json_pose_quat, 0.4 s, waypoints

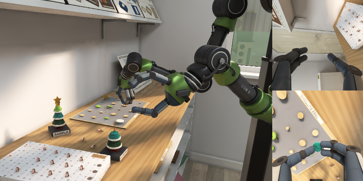R 561 -206 888, 0 0 -100, -61 79 0, 12, tips 0 -15 129, 12 15 131, -12 14 130. L 507 337 1093, 96 26 -13, -13 -3 -99, 53, tips 0 35 145, 12 -35 146, -12 -35 146. Base. Camera 512 907 1265, -1 -96 -26, -100 0 4
{"right": {"position": [0.561, -0.206, 0.888], "rotation": [0.001, -0.324, 0.946, -0.001], "gripper": 0.012, "thumb": [0.000, -0.015, 0.129], "index": [0.012, 0.015, 0.131], "middle": [-0.012, 0.014, 0.130]}, "left": {"position": [0.507, 0.337, 1.093], "rotation": [0.524, -0.597, 0.457, -0.400], "gripper": 0.053, "thumb": [0.000, 0.035, 0.145], "index": [0.012, -0.035, 0.146], "middle": [-0.012, -0.035, 0.146]}, "base": [0.000, 0.000, 0.000]}

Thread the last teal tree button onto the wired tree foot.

{"right": {"position": [0.573, -0.087, 0.911], "rotation": [0.001, -0.303, 0.953, 0.001], "gripper": 0.000, "thumb": [0.000, -0.010, 0.126], "index": [0.012, 0.011, 0.129], "middle": [-0.012, 0.012, 0.129]}, "left": {"position": [0.507, 0.337, 1.092], "thumb": [0.000, 0.036, 0.145], "index": [0.012, -0.034, 0.146], "middle": [-0.012, -0.034, 0.146]}}
